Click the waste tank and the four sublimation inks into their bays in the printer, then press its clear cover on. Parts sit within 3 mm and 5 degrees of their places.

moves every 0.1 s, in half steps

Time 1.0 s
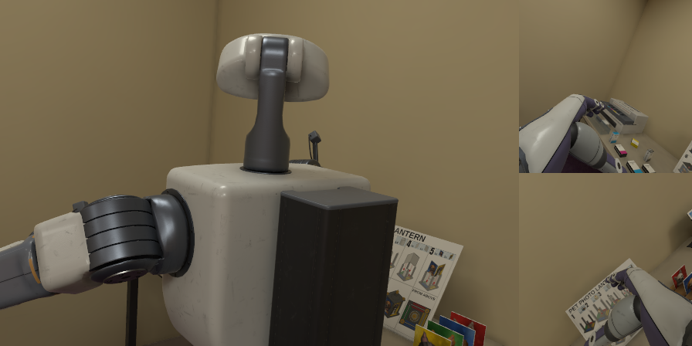C509 R562555574514536592599500485096t515488623i521606624m504606625r487607622l472604602e537619516 L420586540572532561549539422096t515512623i521394624m504394625r487393622l472396602e378584412

hold
R500496500 L500496500
R500484500e500484500 L500484500e500484500
R500468500e501468499 L500468500e500468500
R500452500e500454500 L500452500e500452500
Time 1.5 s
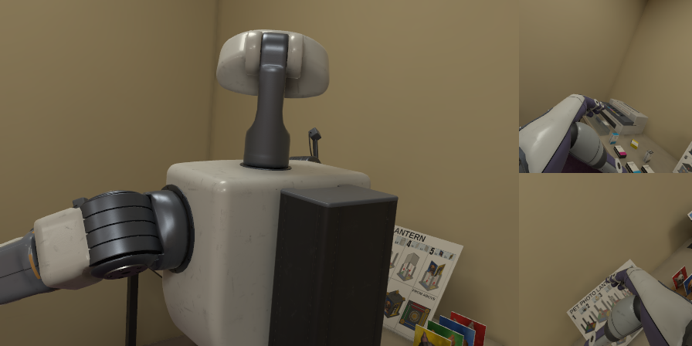C509 R562552574514536592599500485096t515488623i521606624m504606625r487607622l472604602e537617517 L420583540572532561549539422096t515512623i521394624m504394625r487393622l472396602e378581412

R501444499e497446509 L501444499e500450500
R500442500e496446510 L501442499e500452500
R500446500e497446509 L500446500e500452500
R500452500e499452501 L499454501e500454500
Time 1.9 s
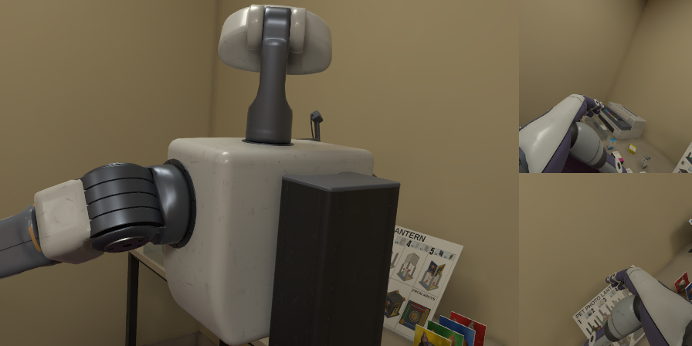C509 R562542574514536592599500485096t515488623i521606624m504606625r487607622l472604602e537606518 L420572539572532561549539422096t515512623i521394624m504394625r487393622l472396602e378572412

R500454500e501454499 L500454500e500452500
R500456500e501456496 L500454500e500452500
R500454500e501454499 L500454500e500452500
R500454500e500454497 L500454500e500454500
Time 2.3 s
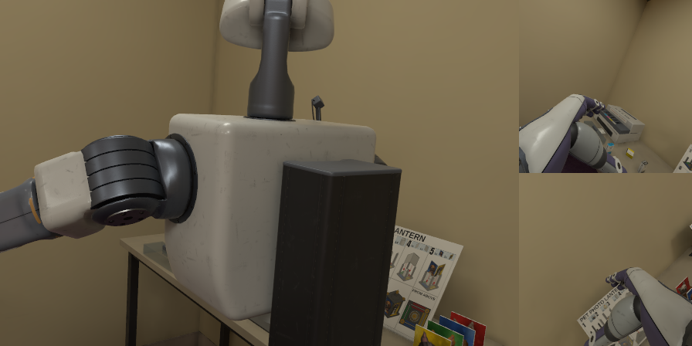C509 R562533574514536592599500485096t515488623i521606624m504606625r487607622l472604602e537597518 L420563540572532561549539422096t515512623i521394624m504394625r487393622l472396602e378562412

R500458500e501456496 L500458500e500454500
R500468500e505464486 L500466500e500456500
R500480500e504478487 L500480500e500470500
L500494500
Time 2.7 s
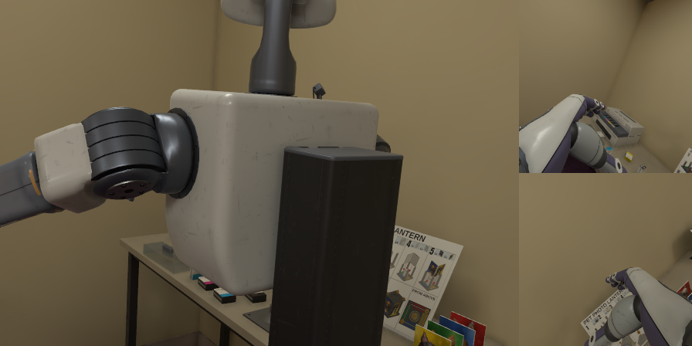C509 R562526574514536592599500485096t515488623i521606624m504606625r487607622l472604602e537590516 L420556540572532561549539422096t515512623i521394624m504394625r487393622l472396602e378554412

hold
hold
hold
hold
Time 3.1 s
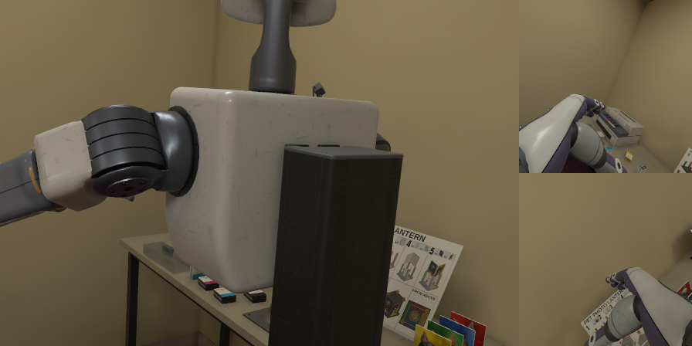C509 R562526574514536592599500485096t515488623i521606624m504606625r487607622l472604602e537590516 L420556540572532561549539422096t515512623i521394624m504394625r487393622l472396602e378554412

B500500499
B503500495
B507500488
B512500479
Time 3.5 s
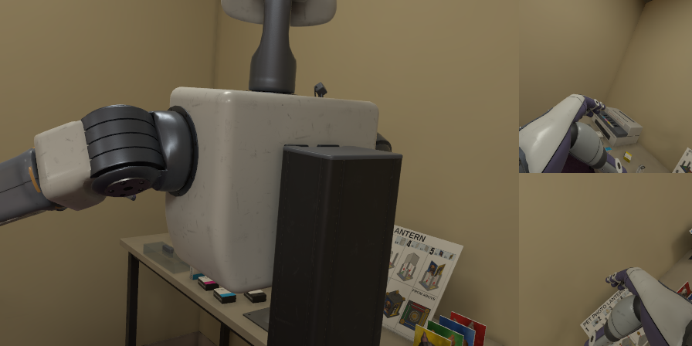C509 R563526573516536592599500483096t515488623i521606624m504606625r487607622l472604602e538590517 L421556541573532560548539421096t515512623i521394624m504394625r487393622l472396602e377554415

B517500470
B522501462
B528502455
B532503448
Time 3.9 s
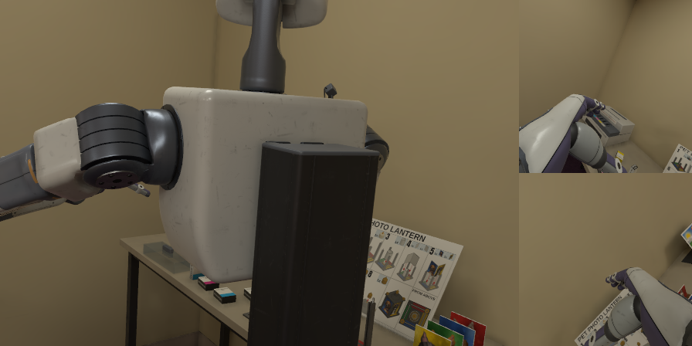C509 R574526574525536590596500473096t515488623i521606624m504606625r487607622l472604602e542590521 L429556557579532553540539417096t515512623i521394624m504394625r487393622l472396602e372554435

B536504442
B541506435
B545509431
B549513425
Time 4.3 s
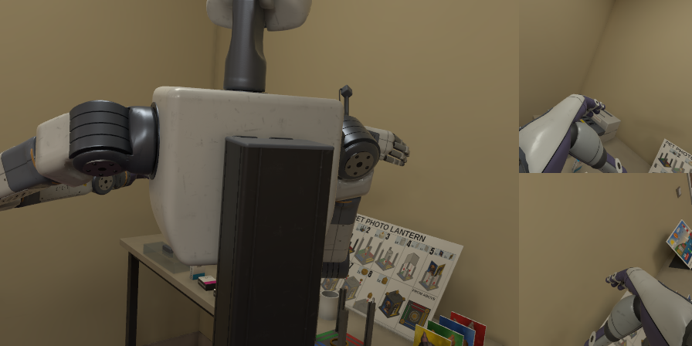C509 R589526573540536584590500457096t515488623i521606624m504606625r487607622l472604602e548590526 L443556582587532538524539411096t515512623i521394624m504394625r487393622l472396602e365554472

B551516420
B553519417
B555524414
B554528413
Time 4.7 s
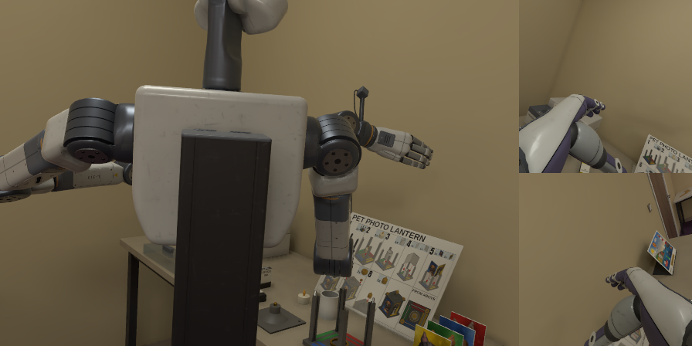C509 R602526567559536572578500437096t515488623i521606624m504606625r487607622l472604602e552590530 L463556609593532516503539408096t515512623i521394624m504394625r487393622l472396602e362554520

B553532412
B551535413
B550538412
B545539414
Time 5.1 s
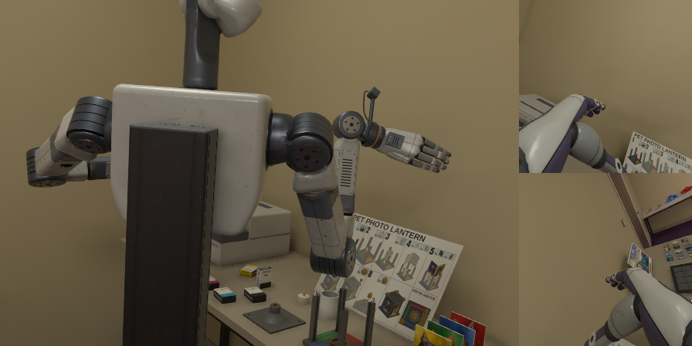C509 R609526554575536555559500419096t515488623i521606624m504606625r487607622l472604602e552590531 L485556630594532492479539410096t515512623i521394624m504394625r487393622l472396602e365554570

B540541417
B536542419
B532540424
B527538428
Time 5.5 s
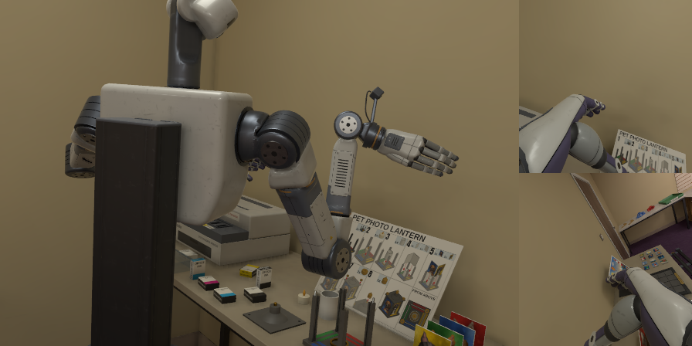C509 R608526537586536536539500408096t515488623i521606624m504606625r487607622l472604602e547590528 L505556640590532471459539417096t515512623i521394624m504394625r487393622l472396602e374554609

B522537432
B518534438
B515531444
B512527451
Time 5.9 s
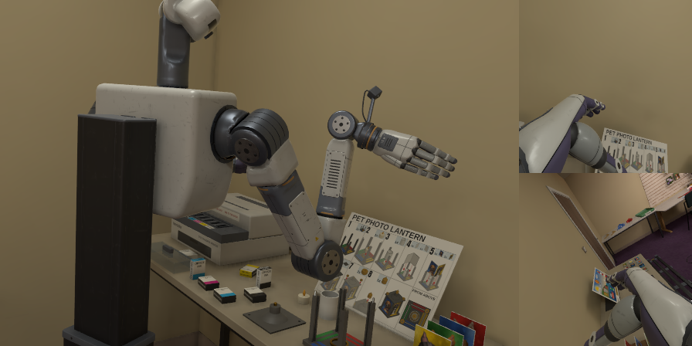C509 R603526522591536520522500402096t515488623i521606624m504606625r487607622l472604602e540590524 L519556641583532455445539426096t515512623i521394624m504394625r487393622l472396602e385554635

B509523458
B506518466
B504514474
B503510483
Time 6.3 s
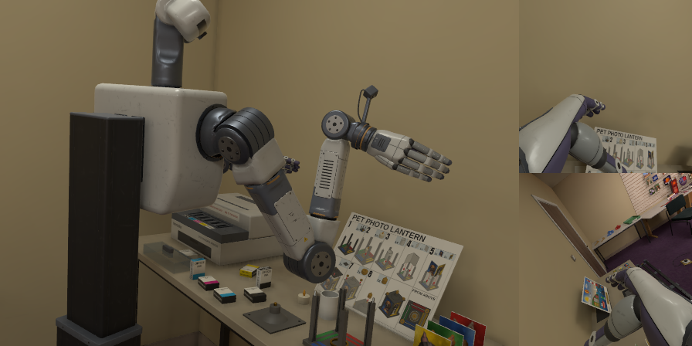C509 R597526512593536511511500401096t515488623i521606624m504606625r487607622l472604602e536590520 L527556640578532447438539432096t515512623i521394624m504394625r487393622l472396602e393554647

B502505491
hold
hold
hold
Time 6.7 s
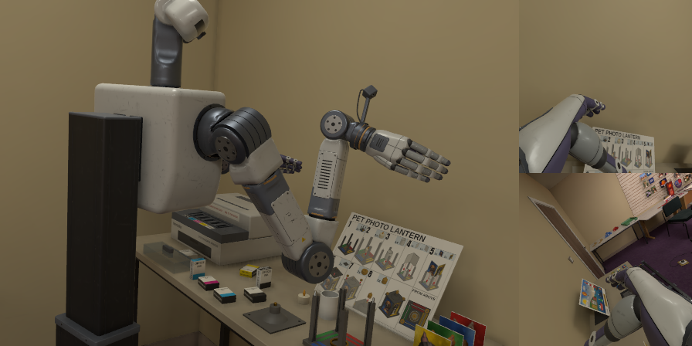C509 R597526511593536509510500400096t515488623i521606624m504606625r487607622l472604602e535590520 L528556639577532445437539433096t515512623i521394624m504394625r487393622l472396602e394554649

hold
hold
R499500501
hold
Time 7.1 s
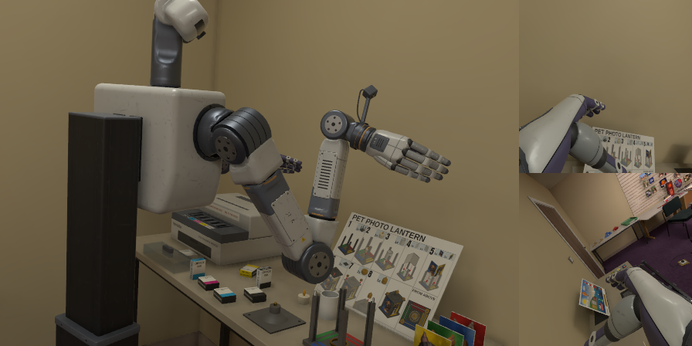C509 R596526511593536509510500400096t515488623i521606624m504606625r487607622l472604602e535590520 L528556639577532445437539433096t515512623i521394624m504394625r487393622l472396602e394554648

hold
hold
Lm500502500
Li498500500m500519499r500511501l500502501
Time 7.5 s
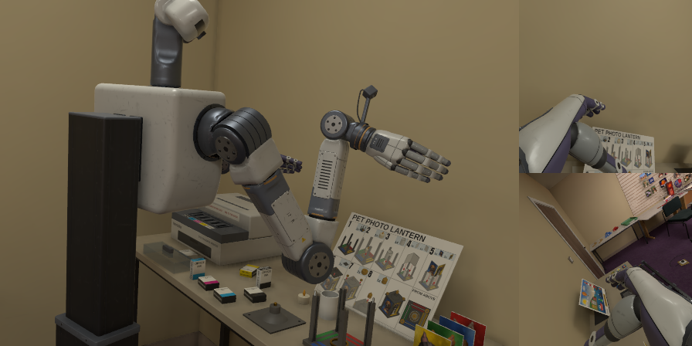C509 R596526510593536509510500400096t515488623i521606624m504606625r487607622l472604602e535590520 L528556639577532445437539433096t515512623i521394624m504394625r487393622l472396602e394554649

Li496500500m500544485r500542494l502524507
Li495500500m502556462r502564467l506554496
Lm502543456r503553448l507562468
Li498500500m502519468r502525453l504539454
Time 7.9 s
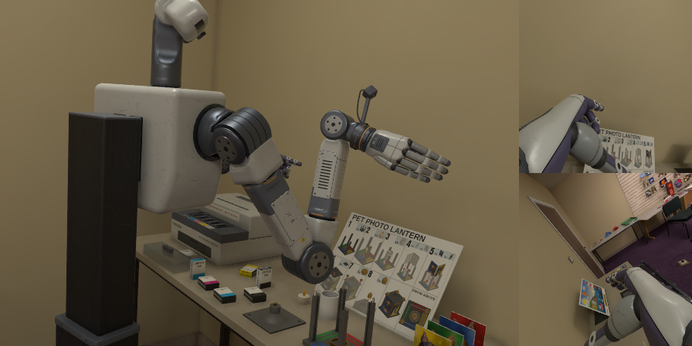C509 R596526510593536509510500400096t515488623i521606624m504606625r487607622l472604602e535590520 L528556639577532445437539433073t515512623i516395624m505452592r489456593l477449599e394554649

Lm501505486r501504475l501512464
Lm500501494l500500483
Lt500499500i499501500m500500495r500500497l501500495
L497506497491500497500t500489501i499511501l501500497
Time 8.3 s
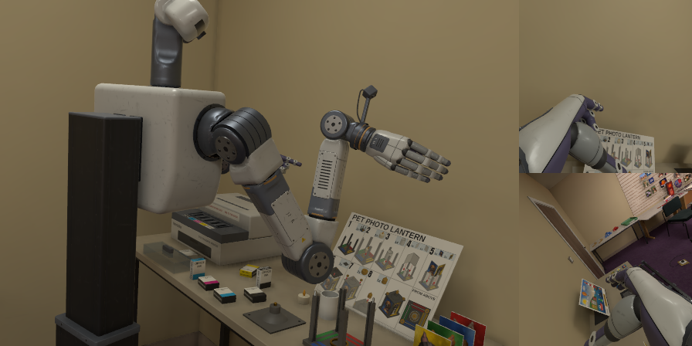C509 R596526510593536509510500400096t515488623i521606624m504606625r487607622l472604602e535590520 L528556639577532445437539433071t515512623i515395624m506457576r490460567l478461561e394554649

L494512495477502495500t500488501l501500498
L493518490466504492500t500485501i500514501
L494518492459504491500t500493501i501507501
L494520492459502491500t500478500i501522500m500500497r500499498l500500498
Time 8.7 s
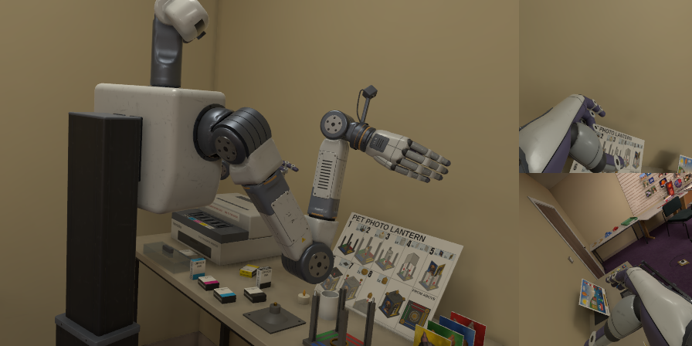C509 R596526510593536509510500400096t515488623i521606624m504606625r487607622l472604602e535590520 L527558637577518439437528428049t515497625i515410626m506456574r490460566l479461560e393553649

L496518493459502491500t500491500i500508500m500500499r500499499l500500499
L497514492459504491500t501477498i501521498m500500498r500499498l500499498
L498510490459504491500t500508500i500491500m500500502r500500501l500500501
L500510492459504491500
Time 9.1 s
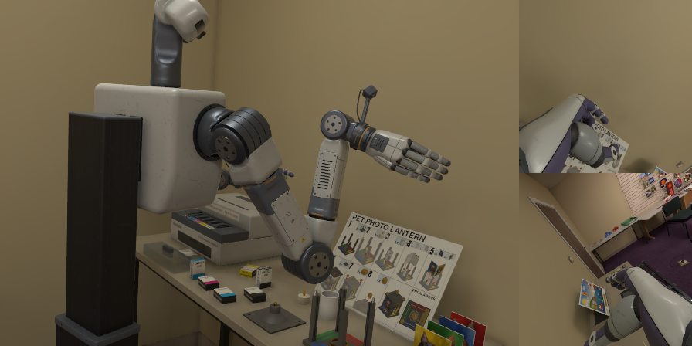C509 R596526510593536509510500400096t515488623i521606624m504606625r487607622l472604602e535590520 L526560636576496436436511424023t516479624i516427625m506456573r490459565l479461558e394554649

L500510492459504491500i499486500
L501504493460502490500
L501502493459502491500
L501500493457502490500
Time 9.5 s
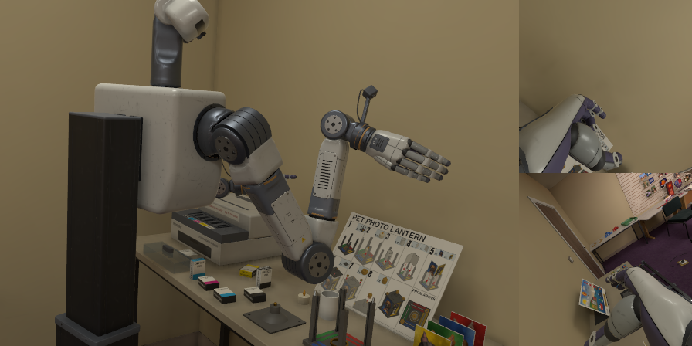C509 R596526510593536509510500400096t515488623i521606624m504606625r487607622l472604602e535590520 L526561634574474439435494424044t515493625i515413625m506456574r490460566l478461560e396557647

L500498494459504491500
L501498496459504491500
L501498499459504491500
L501496499457502490500
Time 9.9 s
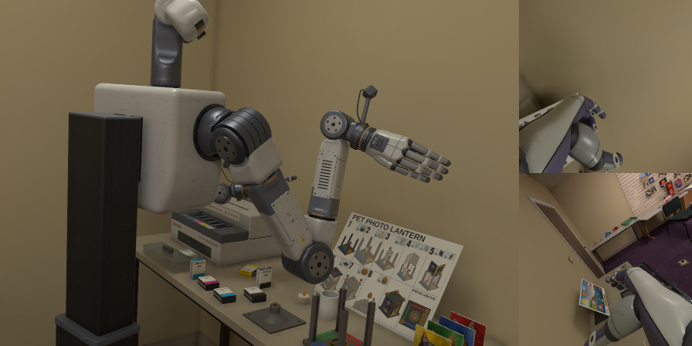C509 R596526510593536509510500400096t515488623i521606624m504606625r487607622l472604602e535590520 L526559634571454447432477430044t515494625i515413625m506456574r490460566l478461560e397561646

L501494501459502491500
L501496501459502491500
L501494501459502491500
L501496501457502490500
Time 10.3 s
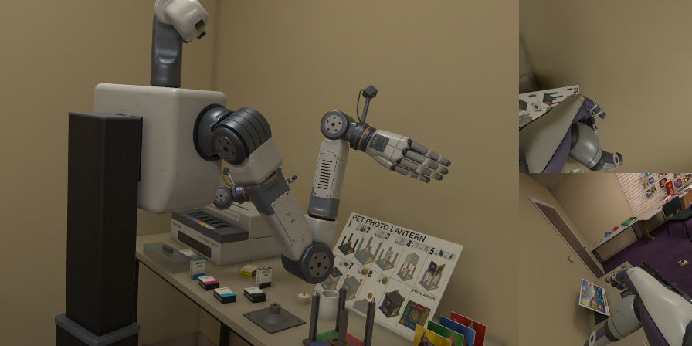C509 R596526510593536509510500400096t515488623i521606624m504606625r487607622l472604602e535590520 L526558635567437461430463439044t515494625i515413625m506456574r490460566l478461560e399565643

L502496504457502490500
L502498507460502490500
L500498508460502490500e510512493
L502498510459502491500
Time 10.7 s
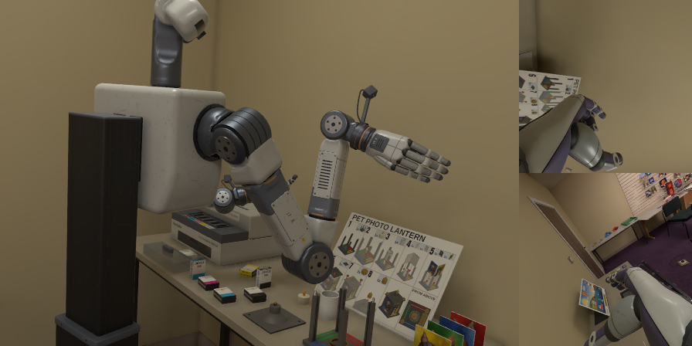C509 R596526510593536509510500400096t515488623i521606624m504606625r487607622l472604602e535590520 L527556637562424480426453452044t515494625i515413625m506456574r490460566l478461560e400568641

L500502511459502491500
L500504511457502490500
L500504511459500488500
L499506510459500488500
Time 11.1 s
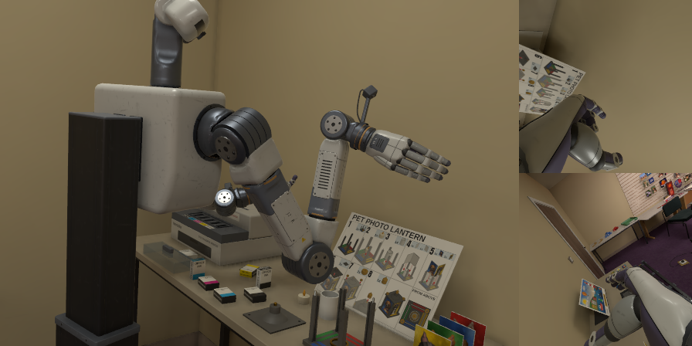C509 R596526510593536509510500400096t515488623i521606624m504606625r487607622l472604602e535590520 L526557640557418501422446467044t515494625i515413625m506456574r490460566l478461560e401571639

L499508513459500488500
L499512513457502490500
L499514513457500490500
L497516511460500490500
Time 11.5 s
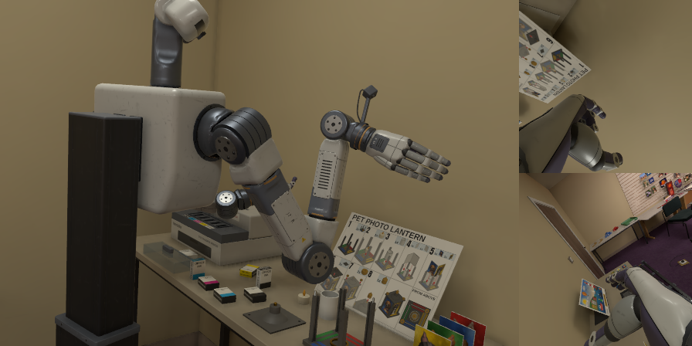C509 R596526510593536509510500400096t515488623i521606624m504606625r487607622l472604602e535590520 L526559643551417524418445483044t515494625i515413625m506456574r490460566l478461560e402575636

L497520509460498490500
L499520510459498488500
L497524509459498488500
L496526510459498488500e504516484
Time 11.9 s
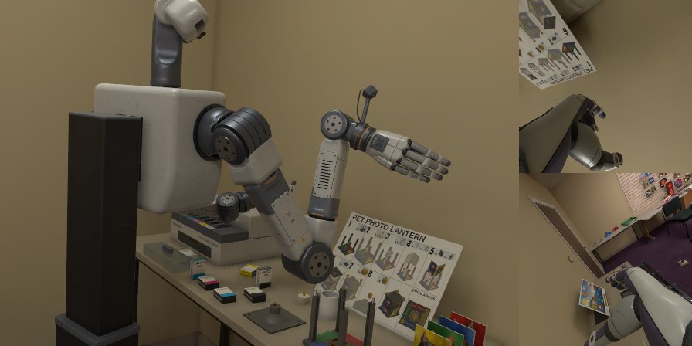C509 R596526510593536509510500400096t515488623i521606624m504606625r487607622l472604602e535590520 L525563646545424547415448497044t515494625i515413625m506456574r490460566l478461560e403579632

L496530507459498488500
L496524504467498491500
L499514501
hold
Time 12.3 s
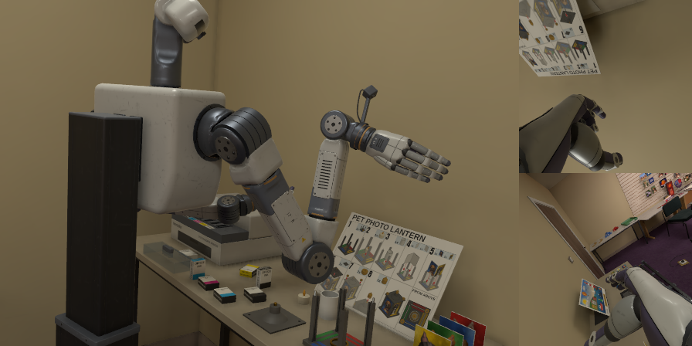C509 R596526510593536509510500400096t515488623i521606624m504606625r487607622l472604602e535590520 L524568647540433562412453506044t515494625i515413625m506456574r490460566l478461560e404582629

hold
L500502500499500499500
L497514500484500496500
L496528502471498492500
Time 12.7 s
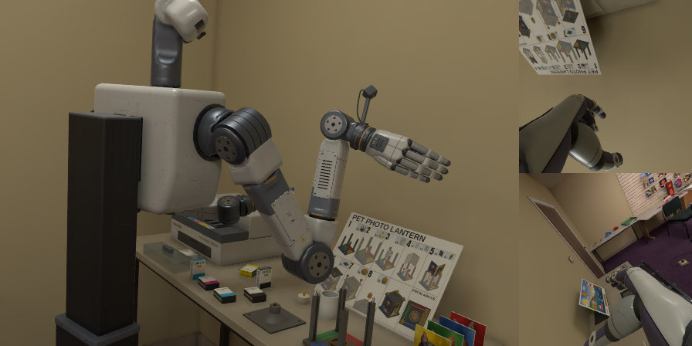C509 R596526511593536509510500400096t515488623i521606624m504606625r487607622l472604602e535590520 L524569648539436566411455509044t515494625i515413625m506456574r490460566l478461560e404583629

L494536500461496488500
L493540499459494488500
L494540497459494488500
L494544495459496488500
